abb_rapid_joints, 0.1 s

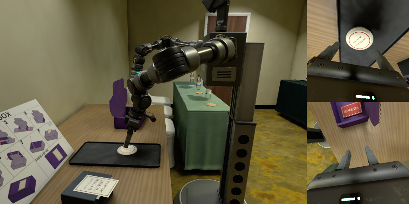R joints 103 31 -116 83 -60 23 -123, 597 -227 1027, -2 26 -97, 100 -1 -2, 44. L joints 80 58 -107 109 -56 -29 143, 496 394 887, 31 4 -95, -13 99 0, 107. Torso joints 820. Base. Camera 246 1196 1299, 15 -95 -26, -99 -16 1
T_ROB_R: MoveAbsJ [102.5,30.6,-116.0,83.1,-59.7,22.8,-123.5], vmax, fine, tool0;
T_ROB_R: g_MoveTo 43.8;
T_ROB_L: MoveAbsJ [79.7,57.8,-107.4,109.4,-56.0,-28.6,143.2], vmax, fine, tool0;
T_ROB_L: g_MoveTo 106.8;
Set_torso [819.9];
Set_base [0.0,0.0,0.0];

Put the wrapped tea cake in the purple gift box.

T_ROB_R: MoveAbsJ [102.5,30.5,-116.0,83.0,-59.8,22.8,-123.5], vmax, fine, tool0;
T_ROB_L: MoveAbsJ [78.0,57.2,-107.5,107.4,-53.9,-28.9,141.4], vmax, fine, tool0;
Set_base [0.1,0.0,0.0];
